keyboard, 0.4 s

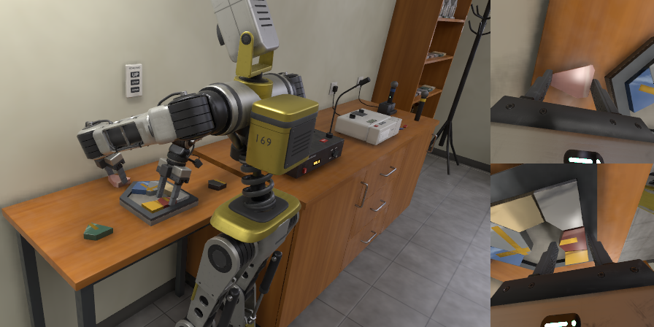R -191 655 1105, -20 95 -24, 76 0 -65, 54. L -395 673 1253, 22 93 29, 80 0 -59, 70. Base. Camera 1502, 5 41 91, 99 -11 0

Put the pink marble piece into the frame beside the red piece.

R> r14 L> r26 x10
